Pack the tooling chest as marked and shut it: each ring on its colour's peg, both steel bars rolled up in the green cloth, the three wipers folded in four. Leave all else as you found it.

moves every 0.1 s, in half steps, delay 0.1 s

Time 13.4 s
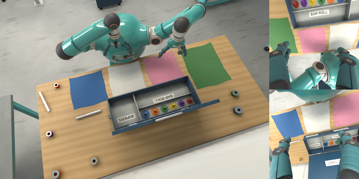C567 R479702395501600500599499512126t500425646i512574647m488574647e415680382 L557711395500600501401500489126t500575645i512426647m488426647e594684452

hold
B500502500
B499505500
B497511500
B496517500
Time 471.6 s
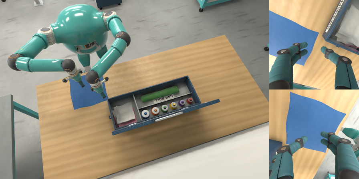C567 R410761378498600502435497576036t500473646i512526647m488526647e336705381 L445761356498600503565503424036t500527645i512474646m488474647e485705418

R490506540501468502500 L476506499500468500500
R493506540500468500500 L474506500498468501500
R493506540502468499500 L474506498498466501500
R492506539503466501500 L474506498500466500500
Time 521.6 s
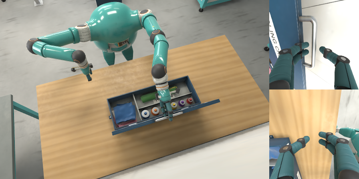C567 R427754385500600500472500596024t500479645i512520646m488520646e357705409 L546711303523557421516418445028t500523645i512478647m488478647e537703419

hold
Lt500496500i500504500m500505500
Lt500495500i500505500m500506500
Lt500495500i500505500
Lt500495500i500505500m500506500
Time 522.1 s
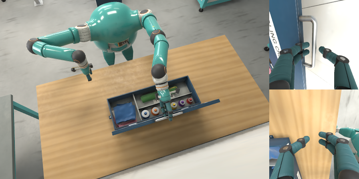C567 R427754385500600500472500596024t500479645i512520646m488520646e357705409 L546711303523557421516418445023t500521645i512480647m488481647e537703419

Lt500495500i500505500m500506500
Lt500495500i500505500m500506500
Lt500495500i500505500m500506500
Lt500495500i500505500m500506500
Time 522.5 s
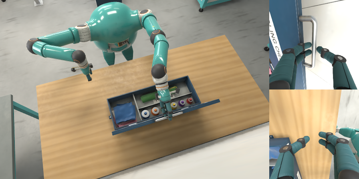C567 R427754385500600500472500596024t500479645i512520646m488520646e357705409 L546711303523557421516418445010t500514645i512487647m488487647e537703419

Lt500495500i500506500m500501499
Lt500498499i500503499m500504498
Lt500492496i500507497m500509496
Lt500487493i500511494m500514494
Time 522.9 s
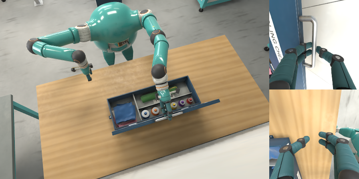C567 R427754385500600500472500596024t500479645i512520646m488520646e357705409 L546711303523557421516418445005t500511645i512489647m488489647e537703419

Lt500485492i500512494m500514494
Lt500488494i500510495m500512495
hold
Lt500493497
Lt500507503i500496502m500497501
Lt500501501i500500501m500502499
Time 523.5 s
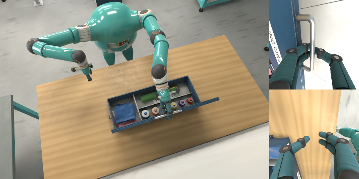C567 R427754384500600500472500596024t500479645i512520646m488520646e357705409 L546712303523557421516418445000t500503641i512495644m488496645e537703419

Lt500495498i500505498m500506497
Lt500490495i500509496m500510496
L499498503
Lt500492496
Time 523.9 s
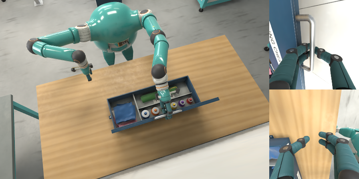C567 R427754385500600500472500596024t500479645i512520646m488520646e357705409 L546711303523557421516418445000t500503642i512495645m488495645e537703419

hold
Lm500509496
Li500508497
L499496506503500501500t500489494i500511495m500512494
L495496515t500488494m500513494
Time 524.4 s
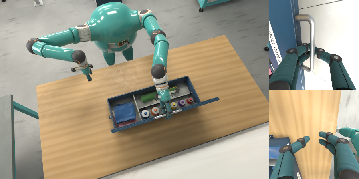C567 R427754384500600500472500596024t500479645i512520646m488520646e357705409 L546711303523557421516418445000t500502642i512495645m488496645e538703419

L492494524503500501500i500512495
L491494537504500502500m500513494
L488494544506500501500t500488493
L489494545506500501500i500512494m500513494
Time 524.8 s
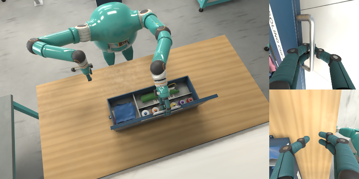C567 R427754385500600500472500596024t500479645i512520646m488520646e357705409 L544711310523560423517420443000t500501642i512496645m488497645e547698424

L488496544507500503500
L488496544507500503500e526476526
L488498544506500501500m500514493e525476527
L488500544506500501500t500487493
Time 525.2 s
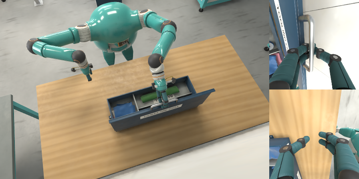C567 R427754384500600500472500596024t500479645i512520646m488520646e357705409 L541711319522563425518422440000t500501642i512496645m488497645e554694430

L490502543507500503500
L490502543507500503500
L488504544506500501500
L488506544506500501500
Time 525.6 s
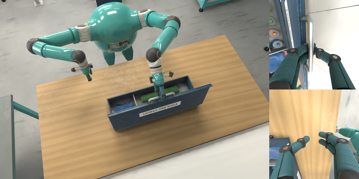C567 R427754384500600500472500596024t500479645i512520646m488520646e357705409 L538712328521566428519425437000t500501642i512496645m488497645e559691435

L490506543507500503500t500490494i500511495m500512494
L493504529t500496498i500506498m500507497
Lt500502501i500501500m500502500
L501496504t500505502i500499501m500500501
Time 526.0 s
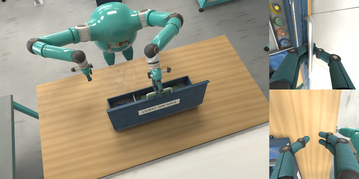C567 R427754384500600500472500596024t500479645i512520646m488520646e357705409 L537714334521568430519427435000t500502643i512495646m488496646e562690438

Li500499500m500501500
hold
L500500500500500500500i500501499
hold
hold
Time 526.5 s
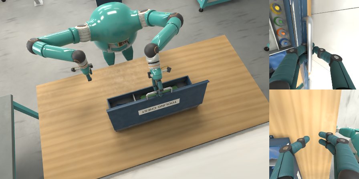C567 R427754385500600500472500596024t500479645i512520646m488520646e357705409 L537713334521568430519427435000t500505644i512493646m488493647e562690438

Lt500499500i500502499m500504498
hold
L499502506t500492497i500508497m500510496
L496504512t500485492i500514494m500515493
L494508520503500501500t500483490i500515493m500516492
L491512530t500489495i500510496m500511495
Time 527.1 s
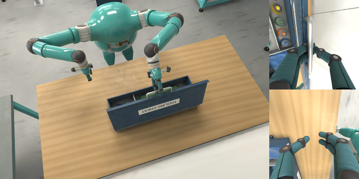C567 R427754385500600500472500596024t500479645i512520646m488520646e357705409 L536715336521568430519427435000t500502643i512496645m488497646e563690439

L490514535503500501500t500497499i500504499m500506498
L491516537t500503502i500499501m500501500
L490518535t500503501m500501500
L490520535t500502500m500501499e521510510
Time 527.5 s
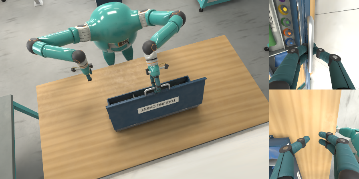C567 R427754385500600500472500596024t500479645i512520646m488520646e357705409 L534718343520569431519428434000t500504644i512495646m488496647e567690442

L491520534t500500499m500502499e522514507
L490520533m500503499
L490522533t500499500i500502499
L492522532
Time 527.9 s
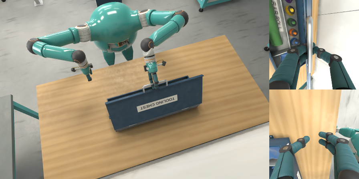C567 R427754385500600500472500596024t500479645i512520646m488520646e357705409 L532723351520569431520428434000t500504644i512495646m488495647e572692445

L492524532
L491524530
L491526530
L493526529
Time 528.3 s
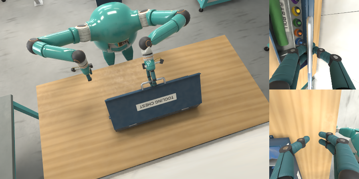C567 R427754385500600500472500596024t500479645i512520646m488520646e357705409 L530728356521569431520428434000t500504644i512495646m488495647e574692446

L493528529
L492530527
L493530526
L493530526500500500500
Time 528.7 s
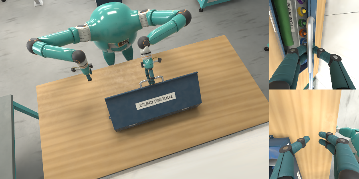C567 R427754385500600500472500596024t500479645i512520646m488520646e357705409 L528734362521569431519428433000t500504644i512495646m488495647e576694447

L492532524
L493532522498500501500e505502504
L493534522
L493532522497500499500
